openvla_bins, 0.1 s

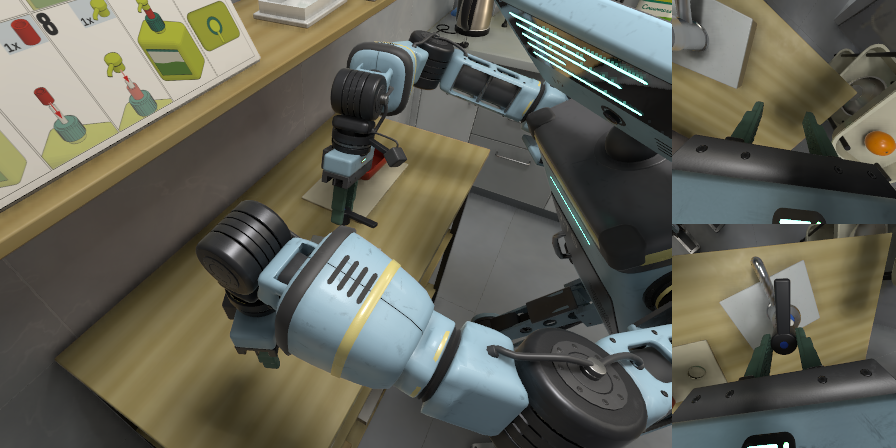R 11 -21 718, -12 86 49, -42 41 -81, 32. L -83 158 550, 3 65 76, -9 76 -64, 56. Base. Camera 698, 0 -70 -71

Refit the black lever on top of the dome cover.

126 132 129 137 122 119 0 127 131 126 126 126 129 129 128 128 128
